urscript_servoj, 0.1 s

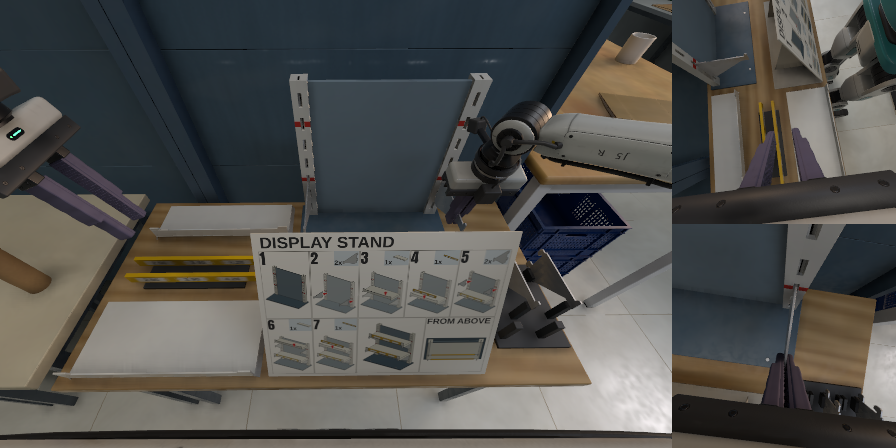R joints 90 47 -104 90 -97 69 -136, 548 -273 121, 17 0 -98, 1 -100 0, 3. L joints 121 76 -113 107 -64 84 -60, 405 317 279, 1 -34 -94, -100 -1 0, 28. Torso joints 389. Base. Head 0 51. Camera 146 0 592, 63 0 -78, 0 -100 0
servoj([1.5679, 0.8235, -1.8122, 1.5648, -1.6973, 1.1996, -2.3701]) # right
rq_move(250) # right
servoj([2.1156, 1.3240, -1.9784, 1.8665, -1.1139, 1.4685, -1.0412]) # left
rq_move(200) # left
set_torso([0.389])
set_base([0.000, 0.000, 0.0000])
set_head([-0.0019, 0.8893])

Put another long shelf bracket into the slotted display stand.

servoj([1.5587, 0.8231, -1.8147, 1.5642, -1.7090, 1.1856, -2.3654]) # right
rq_move(255) # right
set_base([0.000, 0.000, 0.0001])
set_head([-0.0041, 0.8882])
